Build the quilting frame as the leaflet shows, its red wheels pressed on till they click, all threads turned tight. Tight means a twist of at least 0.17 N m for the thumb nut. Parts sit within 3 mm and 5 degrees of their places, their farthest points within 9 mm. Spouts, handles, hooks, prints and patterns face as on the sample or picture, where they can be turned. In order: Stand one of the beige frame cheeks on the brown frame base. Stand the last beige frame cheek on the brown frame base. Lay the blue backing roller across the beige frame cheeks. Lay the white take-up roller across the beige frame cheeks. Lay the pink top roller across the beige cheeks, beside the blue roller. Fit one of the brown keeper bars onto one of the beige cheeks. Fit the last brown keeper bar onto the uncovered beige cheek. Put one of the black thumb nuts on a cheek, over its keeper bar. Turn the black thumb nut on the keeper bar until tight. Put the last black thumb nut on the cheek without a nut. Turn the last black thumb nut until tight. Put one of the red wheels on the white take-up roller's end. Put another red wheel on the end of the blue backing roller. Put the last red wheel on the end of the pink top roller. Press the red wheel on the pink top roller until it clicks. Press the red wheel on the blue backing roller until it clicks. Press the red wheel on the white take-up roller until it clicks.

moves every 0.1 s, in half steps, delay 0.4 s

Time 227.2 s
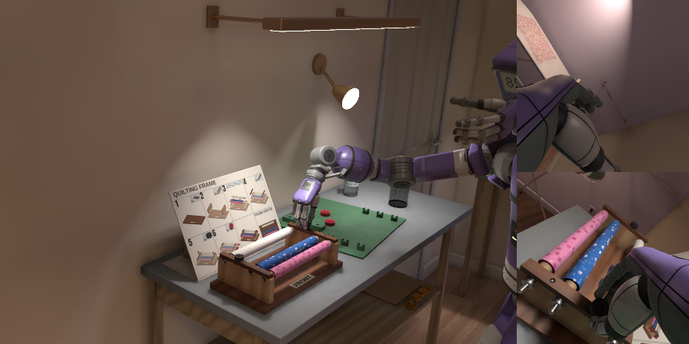C518 R546673660500600500429501429020t515530624i524565625m506565624r490540565e628641702 L606556536402501519518472594096t515512623i521394624m504394625r487393622e714567508

R498500498500618500500i499494498m499495498r500500497
R498500500500618500500
R498500500500620500500m500495499r500501497
R498498500502620498500
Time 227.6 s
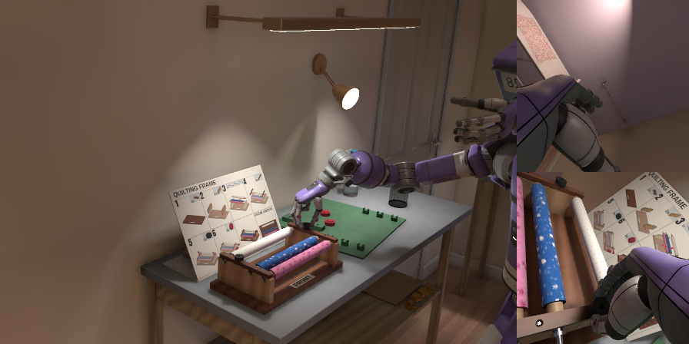C518 R546673660500600500400500504019t515530623i524565625m507564624r490540561e630646701 L607556536402500519518472594096t515512623i521394624m504394625r487393622e714567508

R500498500502612498500
R500498500502590498500t501513497i499495499m500497499r500501499
R502500502502560498500
R502500502502530498500
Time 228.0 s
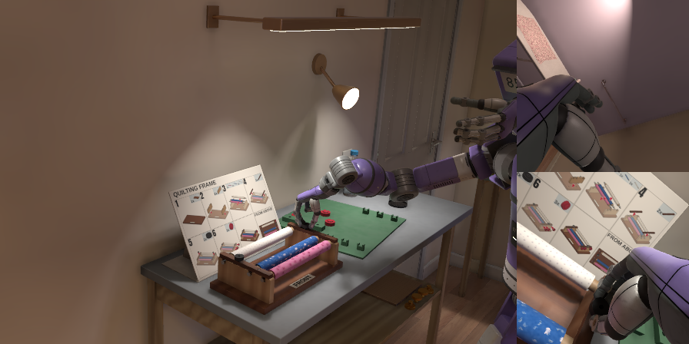C518 R546673660500600499436501576019t515529624i523564624m506563624r490541557e623645682 L607556536402501519518472594096t515512623i521394624m504394625r487393622e714567508

R502500502500510500500t502511497i499496499r500501499
R500500500500502500500t502508498i500497499m500498499
Rt502506498m500499499
hold
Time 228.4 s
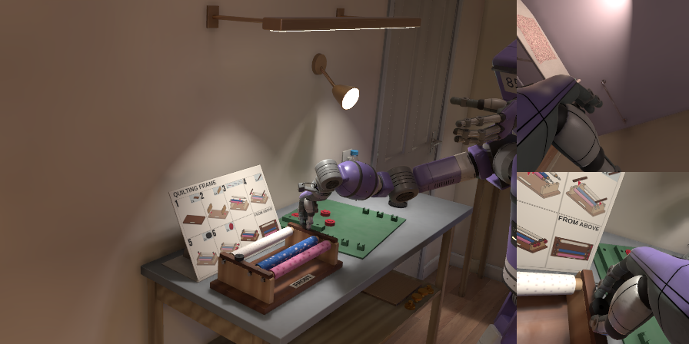C518 R546672660500600500477500597019t514530624i523564625m506564625r490542557e618639668 L606556536402501519518472594096t515512623i521394624m504394625r487393622e714567508

Rt501504499i500498500m500499500
Rt500501500i499500500
R500500502t500499500i500501500m500501500
Rt500499500i500502500
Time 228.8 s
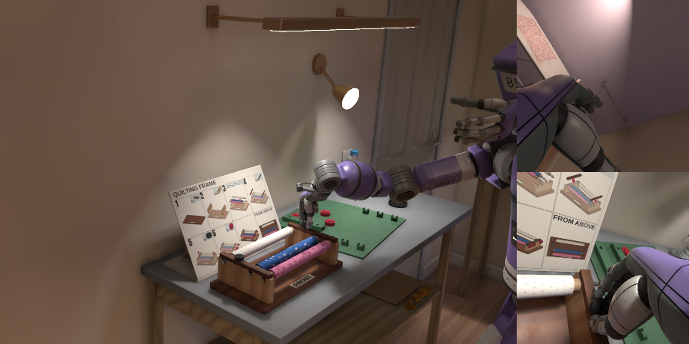C518 R546672660500600500478500598021t515529624i524565625m506565625r490543556e618639668 L606556536402501519518472594096t515512623i521394624m504394625r487393622e714567508

Rt500498500i500502500m500503500
hold
R500500500500492500500
R500500500500470500500
R500500500500442500500t500499500r500499502e517530563
R500502502500412500500i500501500m500501500r500499505
R500502500500392500500r500497506
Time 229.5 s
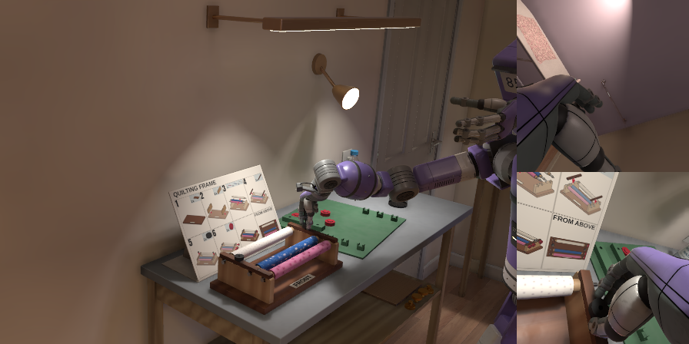C518 R546672660500600500477500597026t515526624i524567625m506567625r490543556e618639669 L606556536402501519518472594096t515512623i521394624m504394625r487393622e714567508

R502500500500380500500i500501500r500498506
R500500500498382500500r500499505e539506597
R500500500498380500500i500501500
R500498500498382500500r500500502
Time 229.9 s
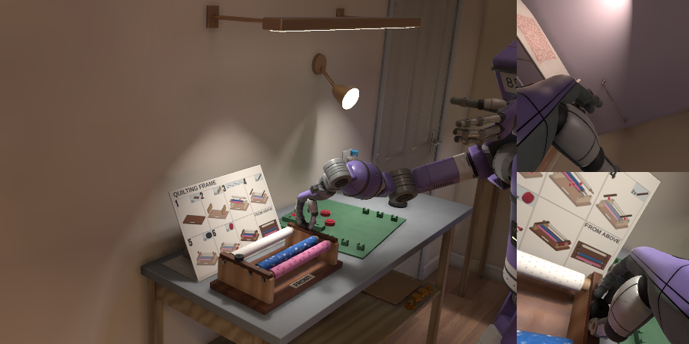C518 R546673660500600500428500569028t515525624i524568625m506568625r490541560e623646685 L606556536402501519518472594096t515512623i521394624m504394625r487393622e714567508

R500500500498380500500
R498498502498384500500
R498498502498386500500
R498498500498394502500t500503500i500497500m500497500
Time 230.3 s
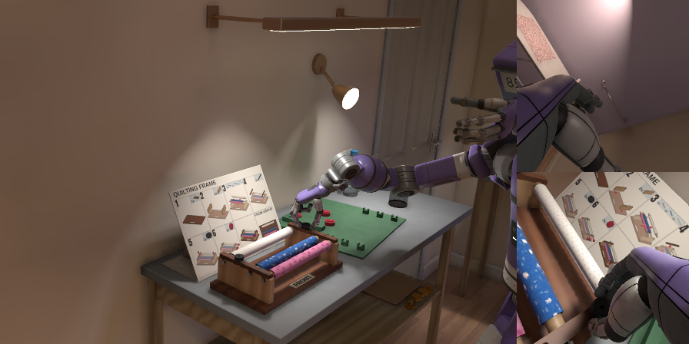C518 R546673660500600501400500493028t515525624i524569625m506568625r490540565e630646701 L606556536402500519518472594096t515512623i521394624m504394625r487393622e714567508

R498498500498412502500t500504500i500496500m500496500
R498498500498442502500i500496500
R500498500500494500500t500503500i500499500m500499500
R500500500500542500500t501507498i500498499m500498499r500501498
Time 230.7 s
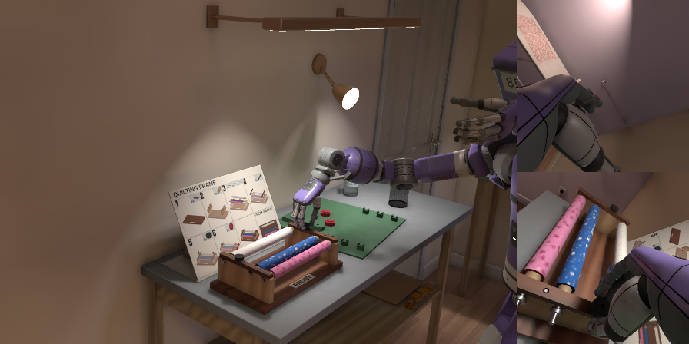C518 R546673660500600500435501424027t515526624i524568625m506568625r490540566e628641702 L606556536402501519518472594096t515512623i521394624m504394625r487393622e714567508

R500502500500582500500t501508498r500500497
R502502500500604500500r500500497
R500500498500612500500t501507498i499497499m500497499r500500497
R500500498500614500500t501509498i499496499m500496499r500500497
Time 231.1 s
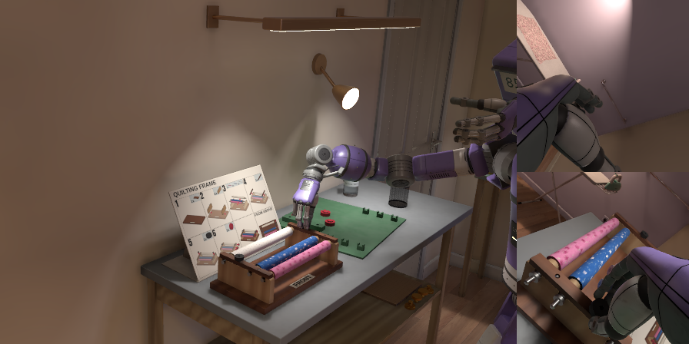C518 R546672660500600500444500417021t515528624i524565625m506565625r490540565e626639700 L606556536402501519518472594096t515512623i521394624m504394625r487393622e714567508

R498500498498614500500t501510497i499495499m499495498r500500497
R498500498498618500500r500500497
R498500500500620500500t501512497i499494499m500495498r500501497
R498500500502620500500
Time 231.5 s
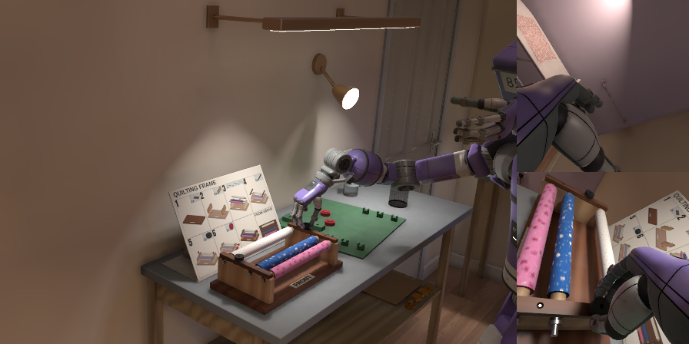C518 R546673660500600500403500477020t515530624i523565625m507564624r490540561e631645704 L607556536402500519518472594096t515512623i521394624m504394625r487393622e714567508

R498498500502620498500m500496499r500501498e457478399
R500500500500618498500t501510498i500496499m500497499
R500498500500598498500t501503500i500499500m500499500r500500501
R502500500502566498500t501500500i500501500m500501500
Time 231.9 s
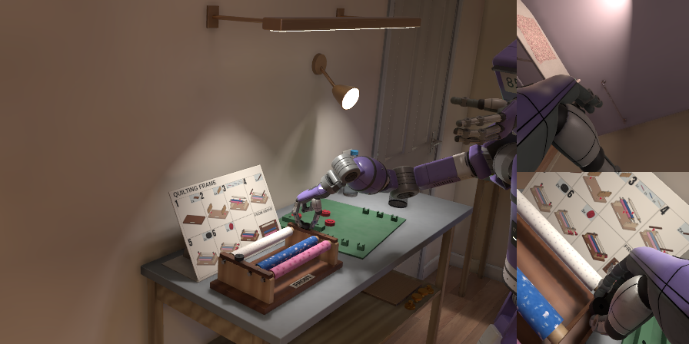C518 R546673660499600499417500556019t515529624i523564625m506563624r490541557e625647690 L607556536402500519518472594096t515512623i521394624m504394625r487393622e714567508

R502500500502516498500t501499500i500502500m500501500
R500500502502466500500t501499500i500502500m500502500
R500500502500424500500i500502500
R502502502500396500500i500501500e534530603
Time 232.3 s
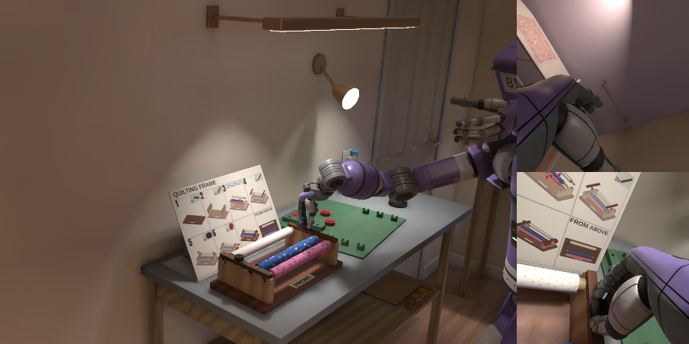C518 R546673660499600499471501596021t514528624i523564625m506564625r490541558e619640671 L606556536402501519518472594096t515512623i521394624m504394625r487393622e714567508

R502502500500382500500
R502500500500378498500
R502502500500380498500t499500499
R500500500498380500500t500499499m500501500r500499502
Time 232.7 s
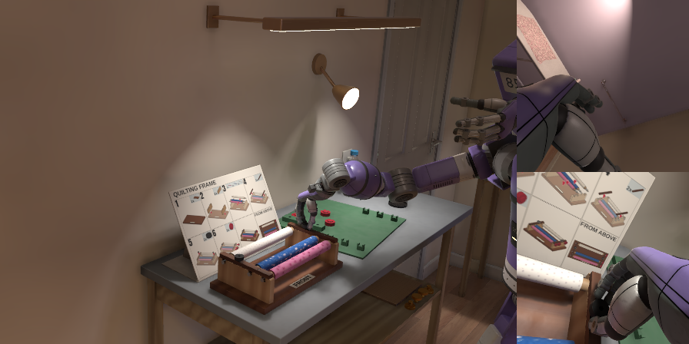C518 R546673660499600500434500575024t515527624i523567625m506566625r490541558e623645683 L606556536402501519518472594096t515512623i521394624m504394625r487393622e714567508

R500500500498380500500t500499500i500501500r500499503
R500498500498386500500m500501500r500499503
R498498502498386500500m500501500r500500504
R498498500496388500500t500501500i500499500m500500501r500500505
